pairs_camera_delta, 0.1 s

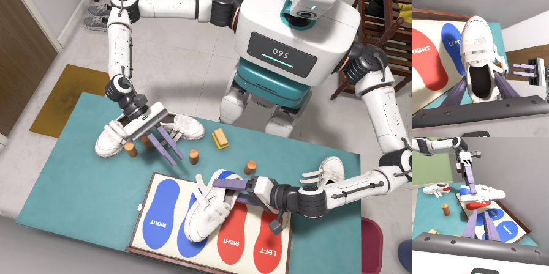R -88 65 782, 60 78 20, -73 63 -28, 19. L 57 160 789, -75 3 66, -55 -59 -59, 76. Base. Camera 961, 3 -41 -91

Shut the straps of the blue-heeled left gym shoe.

R: position x=+24 y=+32 z=+8 rotation rx=+0.0 ry=+0.0 rz=+0.1 | L: position x=+0 y=-1 z=-2 rotation rx=-1.2 ry=-1.6 rz=-0.4 grip=-10
